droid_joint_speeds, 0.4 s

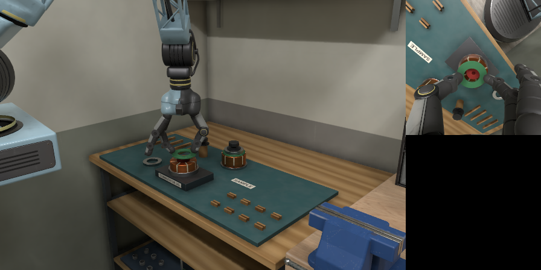R joints 32 36 40 127 -45 32 -96, 564 16 119, -1 1 -100, -75 66 1, 45, tips 0 -35 176, 30 97 176, 0 33 179, -30 103 173. Torso joints 588. Camera -25 -826 497, 59 74 -32, 78 -63 -3

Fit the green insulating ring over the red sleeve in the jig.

[-0.03, 0.01, -0.03, 0.02, -0.03, -0.03, 0.03, 0.80, 0.000, 0.000, 0.000, 0.000, 0.000, 0.000, 0.000, 0.000, 0.000, 0.000, 0.000, 0.000, 0.000]
